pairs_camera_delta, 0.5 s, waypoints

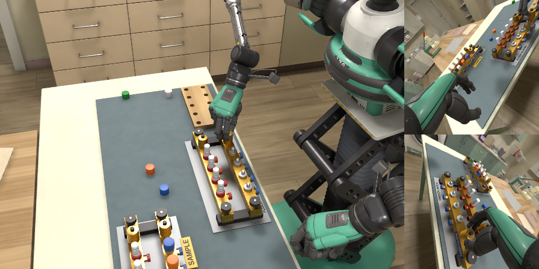R 76 -6 1322, 0 76 65, -53 55 -65, 26, tips 14 26 124, 24 67 125, 6 68 125, -10 43 56, -22 42 51. L 234 235 920, 0 76 65, 98 13 -16, 42, tips 15 -18 124, 24 -75 126, 6 -75 125, -9 -40 66, -21 -39 60. Base. Camera 945, 0 -76 -65

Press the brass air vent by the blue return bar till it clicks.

R: position x=+0 y=-12 z=-12 rotation rx=+0.5 ry=+0.3 rz=-0.4 grip=+5 thumb thumb_x=+0 thumb_y=-3 thumb_z=+0 index index_x=+0 index_y=+3 index_z=+0 middle middle_x=+0 middle_y=+3 middle_z=+0 ring ring_x=+0 ring_y=-1 ring_z=+4 little little_x=+0 little_y=-2 little_z=+4 | L: position x=+0 y=+0 z=+0 grip=-1 thumb thumb_x=+0 thumb_y=+0 thumb_z=+0 index index_x=-1 index_y=+1 index_z=+0 middle middle_x=+0 middle_y=+0 middle_z=+0 ring ring_x=+0 ring_y=+0 ring_z=+0 little little_x=+0 little_y=+0 little_z=+0 | base forward=+0 left=+0 turn_left=+0.0
